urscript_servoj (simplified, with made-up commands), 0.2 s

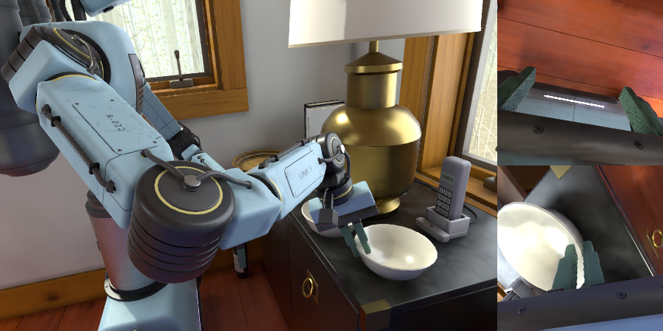R joints 42 53 -57 102 41 -79 -23, 486 -331 580, 35 -15 -93, -85 36 -38, 10. L joints 27 12 -77 79 30 -77 67, 293 19 362, 0 0 -100, 0 -100 0, 110. Torso joints 50. Camera 197 -754 955, 18 91 -36, 97 -23 -8
right: servoj([0.7293, 0.9174, -1.0013, 1.7859, 0.7187, -1.3744, -0.3949])
right: rq_move(233)
left: servoj([0.4669, 0.2034, -1.3370, 1.3831, 0.5161, -1.3352, 1.1781])
left: rq_move(0)
set_torso([0.050])

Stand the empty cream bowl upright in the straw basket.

right: rq_move(255)
